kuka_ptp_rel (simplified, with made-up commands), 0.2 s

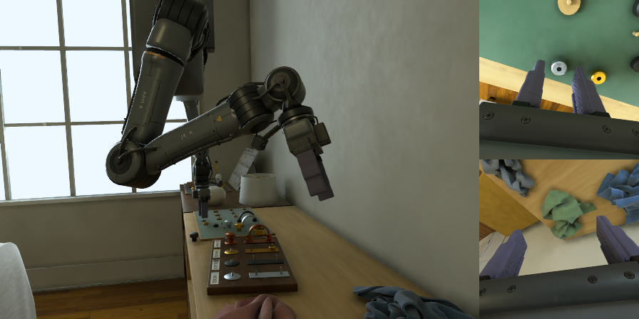R joints -24 5 30 139 -1 -99 0, 285 -480 327, 21 -39 -90, 42 86 -27, 94. L joints -33 81 -46 92 -10 -9 -80, 70 555 45, 0 0 -100, 26 -97 0, 38. Torso joints 603. Base. Camera 77 -1115 448, 10 99 -9, 99 -10 -3

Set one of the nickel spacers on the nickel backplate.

L: PTP_REL {A1 1.35, A2 -2.49, A3 0.11, A4 -2.41, A5 -1.18, A6 0.14, A7 -1.62}
